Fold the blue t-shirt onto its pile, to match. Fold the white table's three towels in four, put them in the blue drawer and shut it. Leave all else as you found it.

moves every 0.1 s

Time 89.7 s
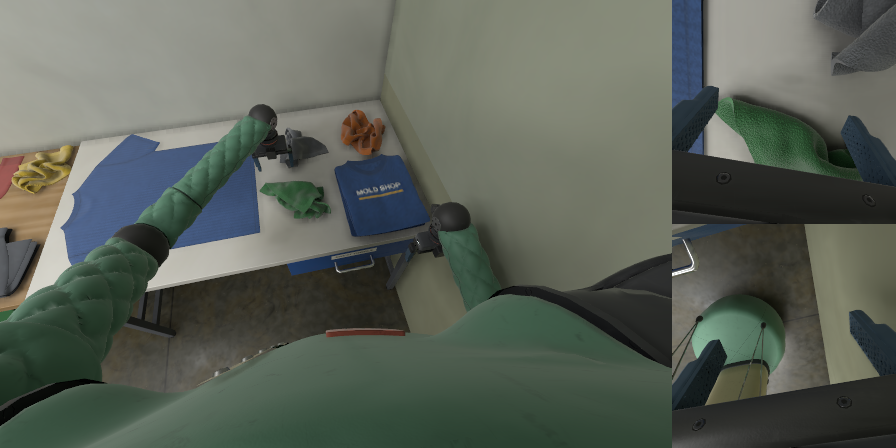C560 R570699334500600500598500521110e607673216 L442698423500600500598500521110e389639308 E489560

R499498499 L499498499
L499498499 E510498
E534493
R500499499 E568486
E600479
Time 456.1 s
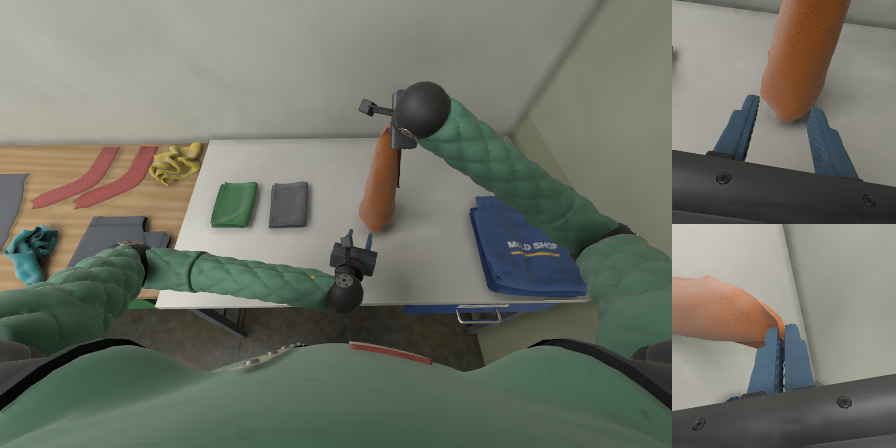C559 R535612385499571570500430571004e641628309 L517669342524538590597500475044e380646306 E500558

hold
hold
hold
hold
hold
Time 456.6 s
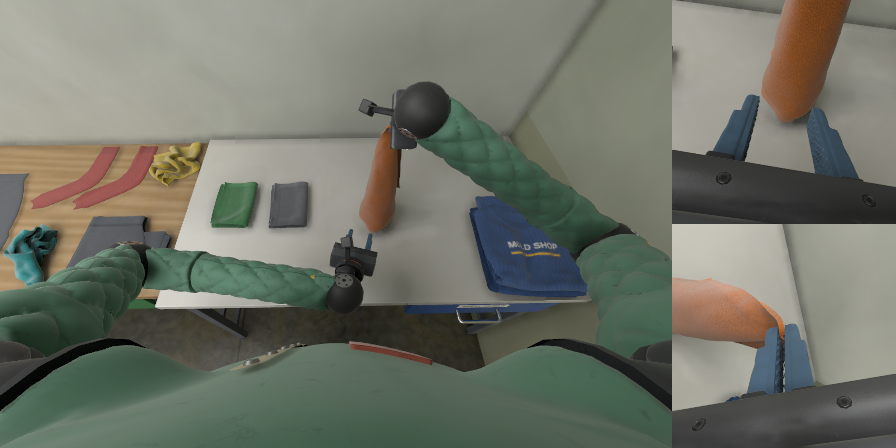C559 R535612385499571570500430571004e641628309 L517669342524538590597500475044e380646306 E500558

hold
hold
hold
hold
hold
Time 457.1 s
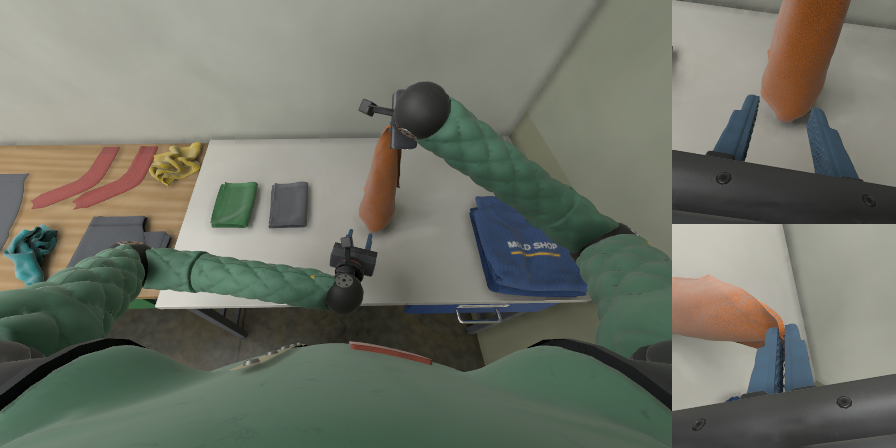C559 R535612385499571570500430571004e641628309 L517669342524538590597500475044e380646306 E500558

hold
hold
hold
hold
hold
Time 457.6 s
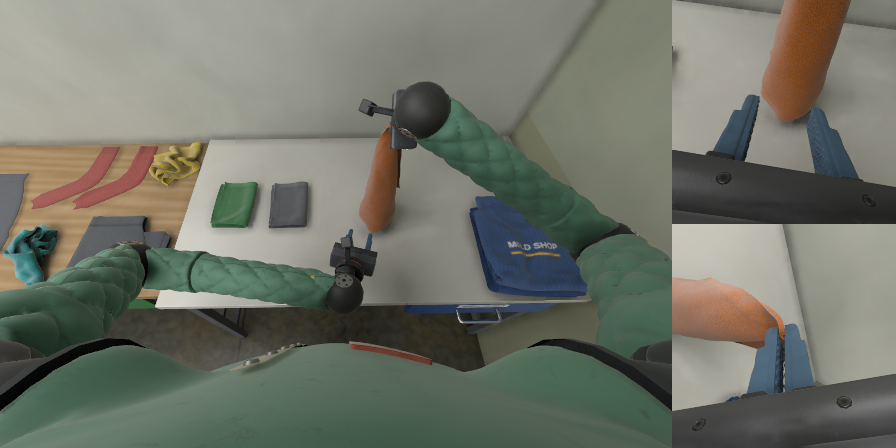C559 R535612385499571570500430571004e641628309 L517669342524538590597500475044e380646306 E500558

hold
R498496499501502502500 L498498498
R498494499501505505500 L498497498
R498491499500508508500 L498496499
R498489500500510511500 L497495499501501500500
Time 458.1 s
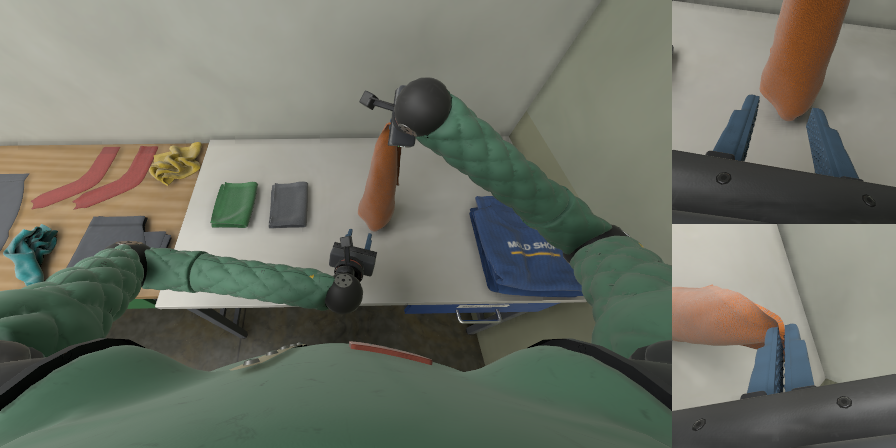C559 R534609385499571571512430570004e639630309 L517668342524538590597500474044e379646305 E500558

R498489501500512512500 L497495499
R498490501500512512500 L497495499500501500500
R498489500501512512500 L498495499
R499489500501512512500 L498495499
R499490500500512511500 L498495499500501500500
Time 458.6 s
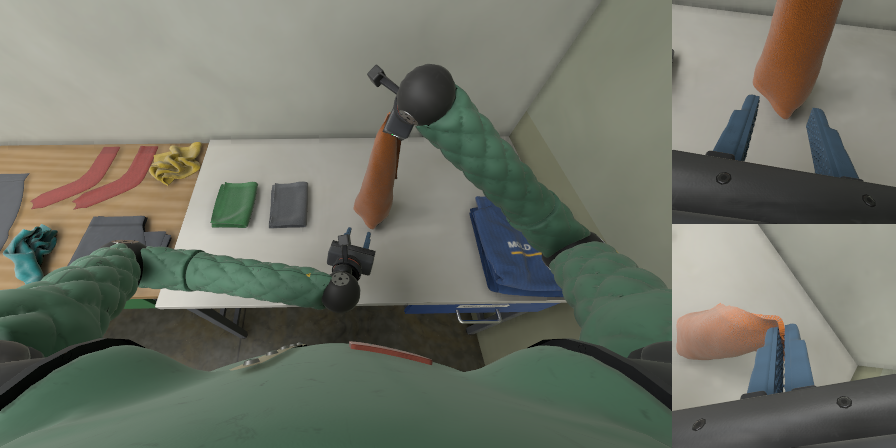C559 R534604386499570571542436564004e631636309 L516666342525538589596500473044e378645306 E500558

R499491500500512511500 L498495499
R499491500500513512500 L497495499
R498492500500513512500 L498495499501501499500e496493504
R499492500500512512500 L498495499
R499494500501512512500 L498495499500501500500
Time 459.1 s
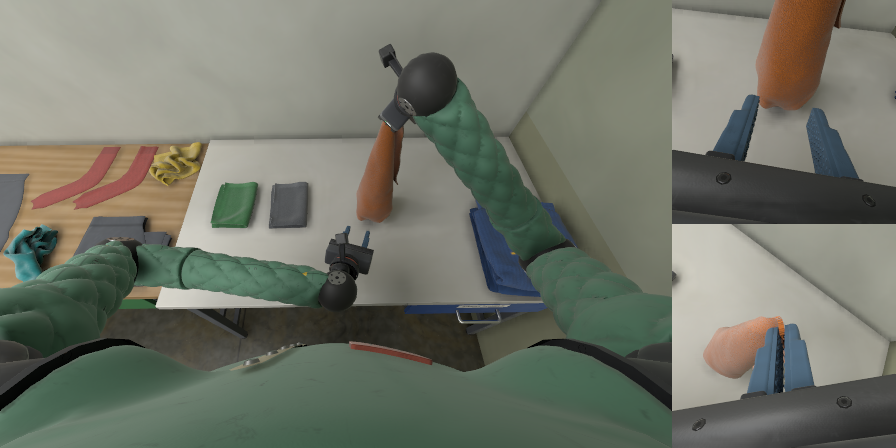C559 R534601387499571571568449552004e622643309 L515664342527537589596500471044e376643306 E500558

R499495500501512512500 L498496499
R499495500500512512500 L498495499500501500500
R500496500500512512500 L498496499
R499497500500512512500 L499496499500501500500
R499498500501513512500 L499496499
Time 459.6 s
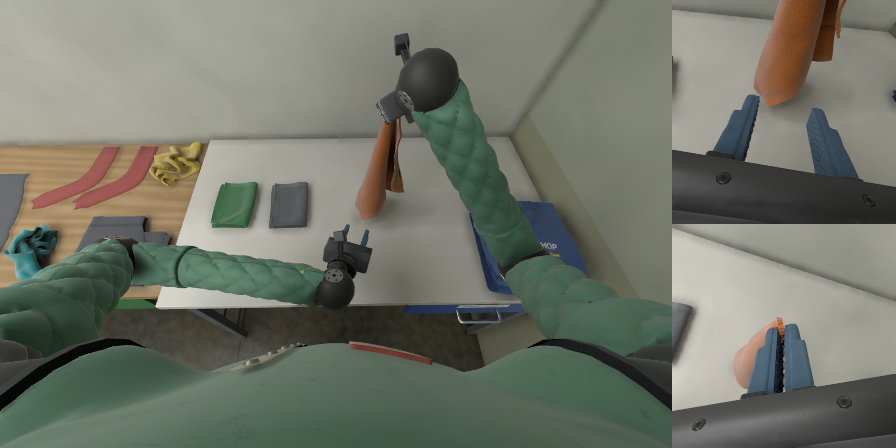C559 R534600388499571571587466535004e612650308 L514662342528537588595500470044e375642307 E500558

R499498500501513512500 L499495499
R500499499500512512500 L499495498
R500498499500512512500 L499495498500501500500
R500498499500512512500 L499496499
R500499499500512512500 L499496500
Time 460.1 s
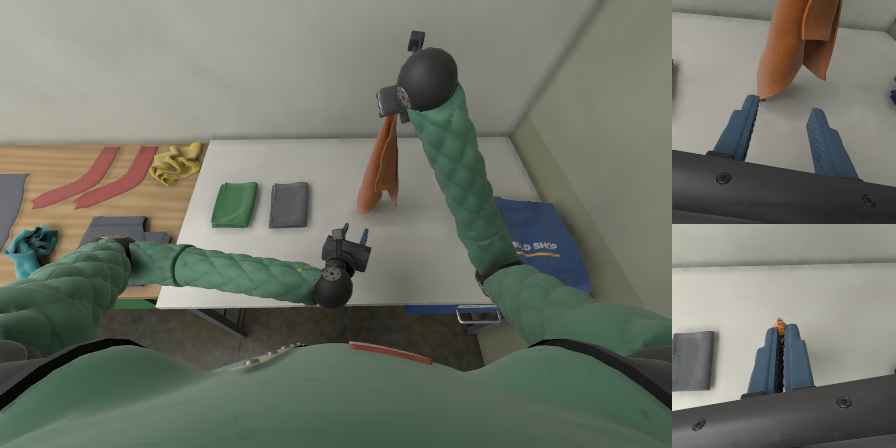C559 R534600388499571571598487514004e601657305 L514661342529537588595500469044e374641307 E500558

R500498500500512512500 L499496499
R500498500501512512500 L499495499501501500500
R500499500501512512500
R500499499500512511500 L500496500500501500500
R500498499500512511500 L500496499
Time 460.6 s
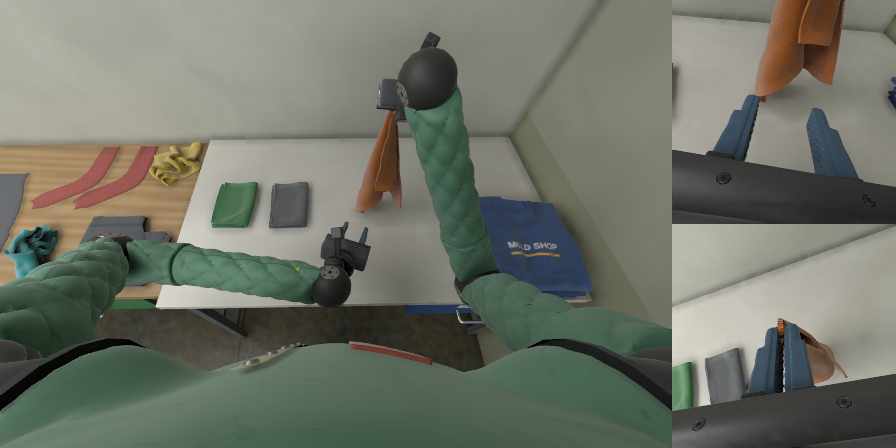C559 R534600389499570571599508493004e589663301 L514659342530537588595500468044e373640307 E500558

R500498499500512512500 L499495500e498494506
R500499499500512512500 L500496499
R501499499500512512500 L500496499500501500500
R500499499500510510500 L500497499
R500498499500507507500 L500497499
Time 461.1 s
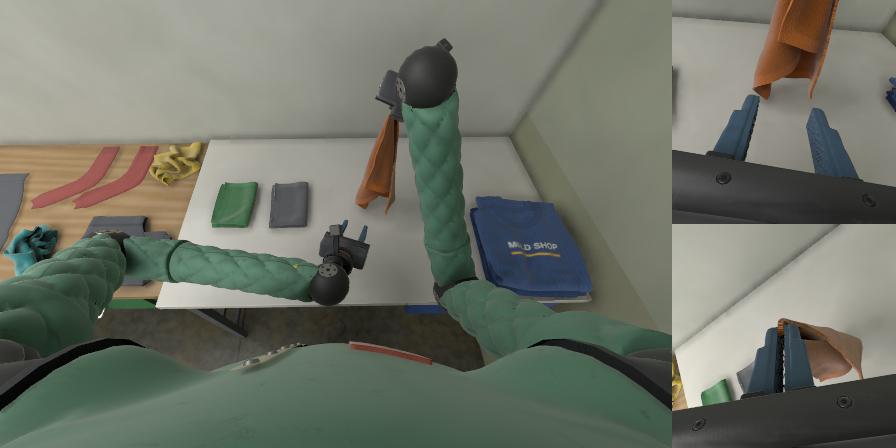C559 R534600389499571571592528474004e577667298 L513658342531537588594500467044e372638308 E500558

R501498499501504504500
hold
hold
hold
hold
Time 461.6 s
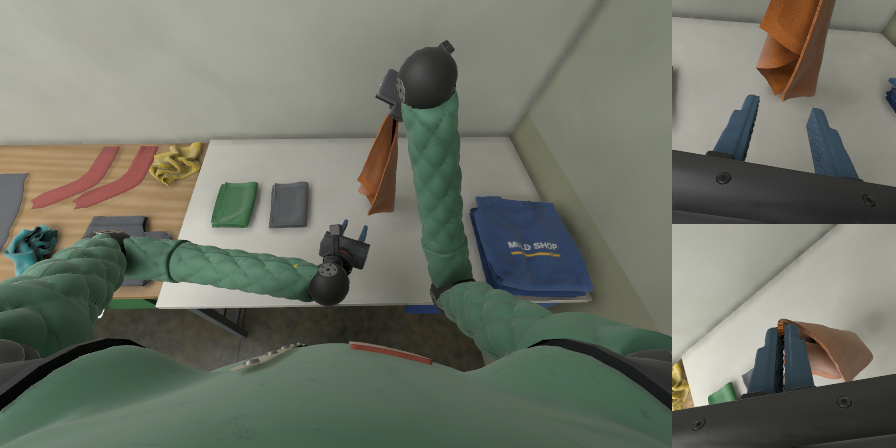C559 R534600389499570571591530472004e575668298 L513657342531537588594500467044e372638309 E500558

hold
R502498499 L502499499
hold
hold
hold
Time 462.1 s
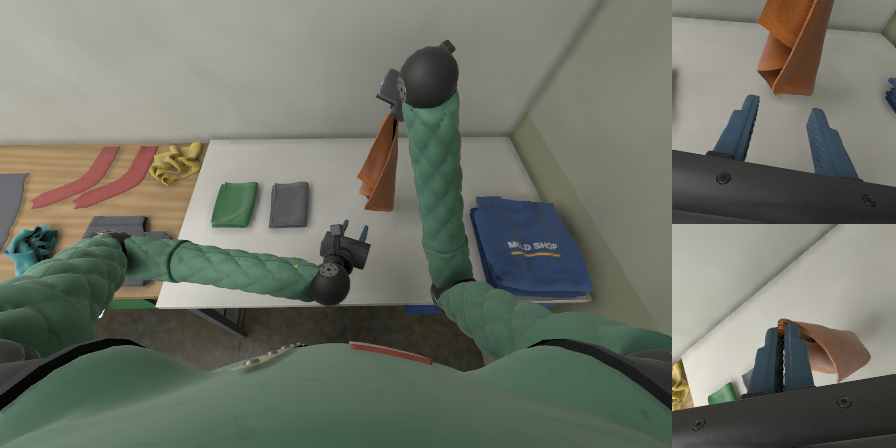C559 R534600389499570571591530472004e575668298 L514657342531537588594500467044e373639309 E500558

hold
hold
hold
hold
hold
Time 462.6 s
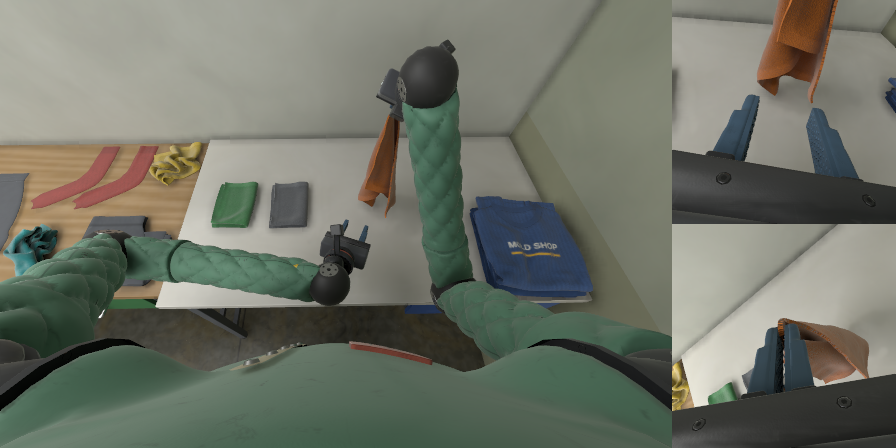C559 R534600389499570571591530472004e575668298 L514657342531537588594500467044e373639309 E500558

hold
hold
hold
hold
hold
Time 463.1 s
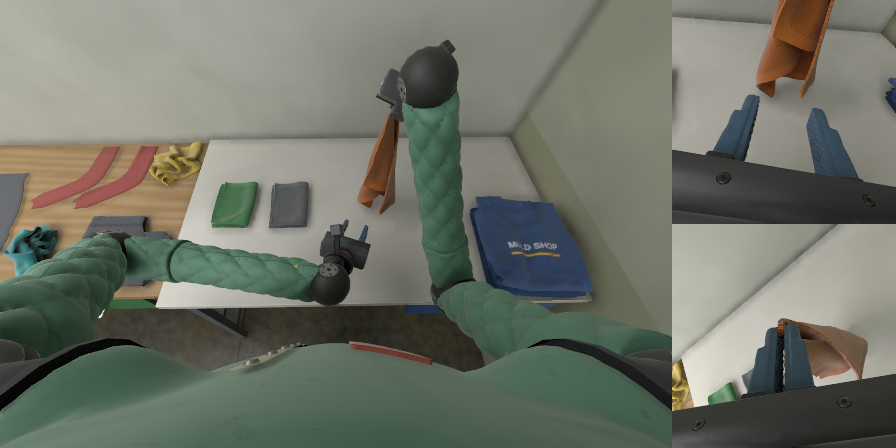C559 R534600389499570571591530472004e575668298 L514657342531537588594500467044e373639309 E500558

hold
hold
hold
hold
hold
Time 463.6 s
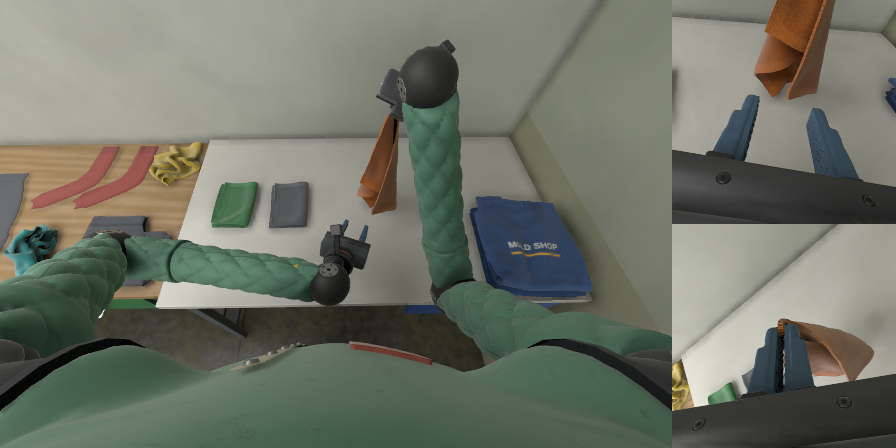C559 R534600389499570571591530472004e575668298 L514657342531537588594500467044e373639309 E500558

hold
hold
hold
hold
hold
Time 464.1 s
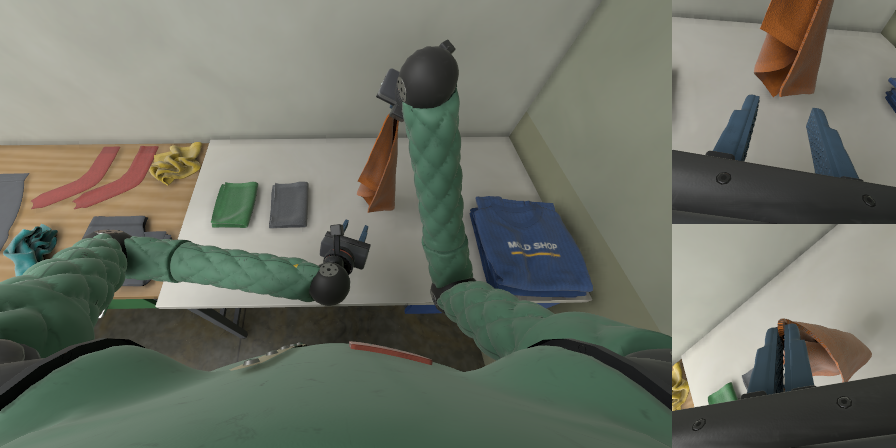C559 R534600389499570571591530472004e575668298 L514657342531537588594500467044e373639309 E500558

hold
hold
hold
hold
hold
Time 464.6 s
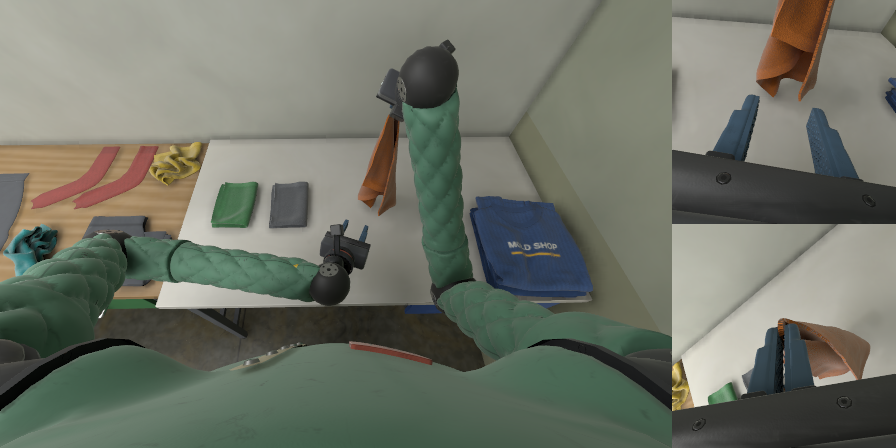C559 R534600389499570571591530472004e575668298 L514657342531537588594500467044e373639309 E500558

hold
hold
hold
hold
hold
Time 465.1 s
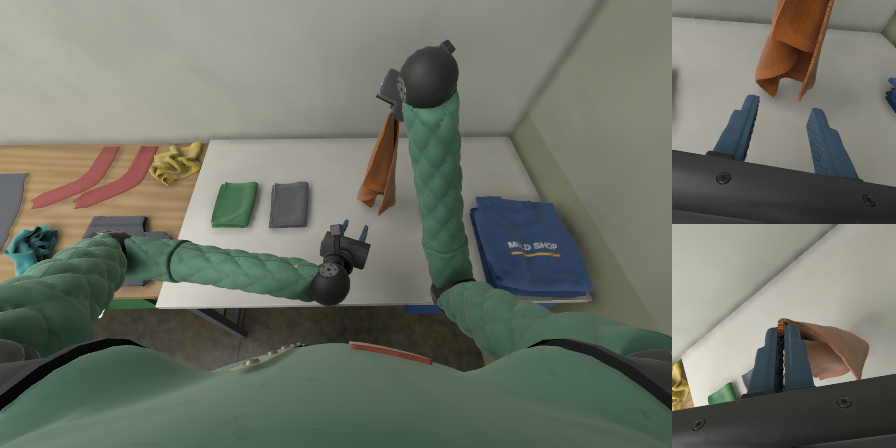C559 R534600389499570571591530472004e575668298 L514657342531537588594500467044e373639309 E500558

hold
hold
hold
hold
hold
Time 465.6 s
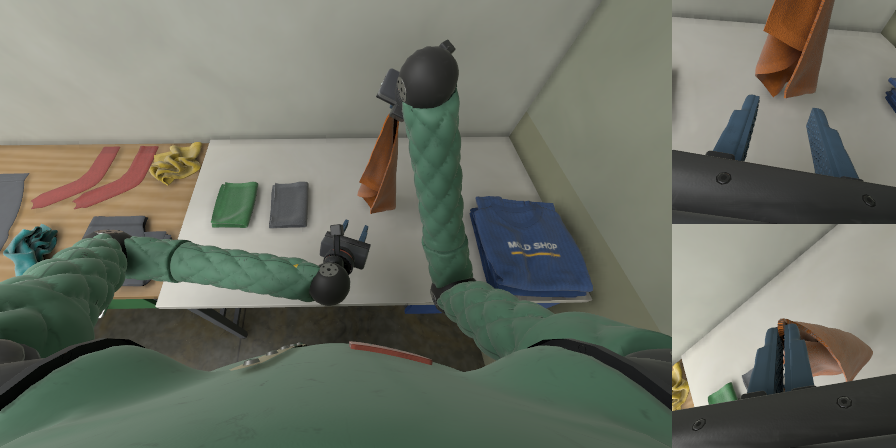C559 R534600389499570571591530472004e575668298 L514657342531537588594500467044e373639309 E500558

hold
hold
hold
hold
hold
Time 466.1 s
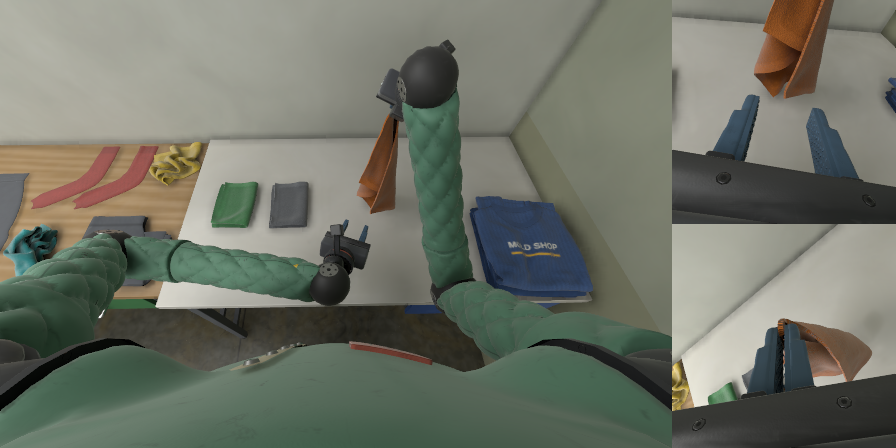C559 R534600389499570571591530472004e575668298 L514657342531537588594500467044e373639309 E500558

hold
hold
hold
hold
hold
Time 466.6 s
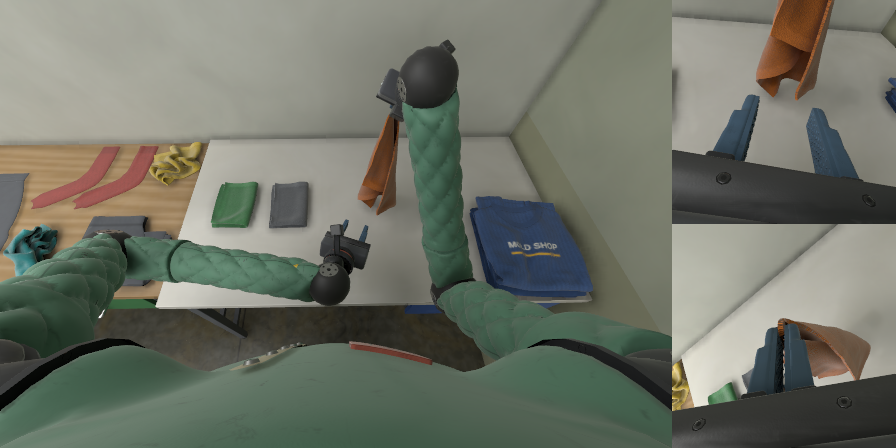C559 R534600389499570571591530472004e575668298 L514657342531537588594500467044e373639309 E500558

hold
hold
hold
hold
hold
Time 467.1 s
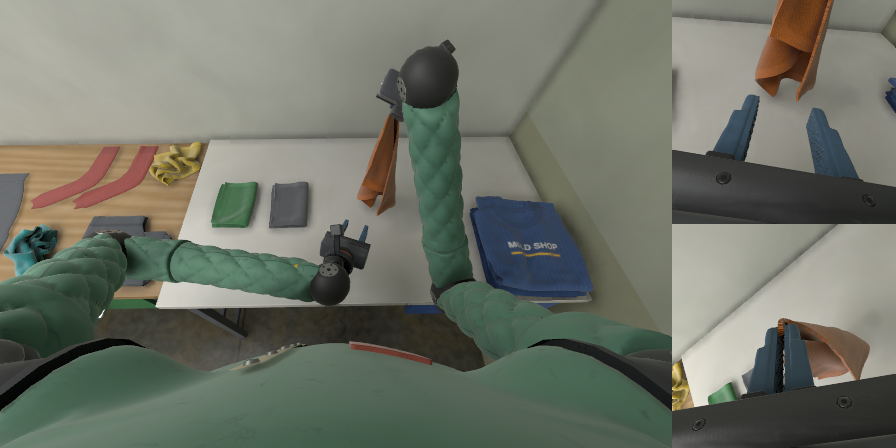C559 R534600389499570571591530472004e575668298 L514657342531537588594500467044e373639309 E500558

hold
hold
hold
hold
hold
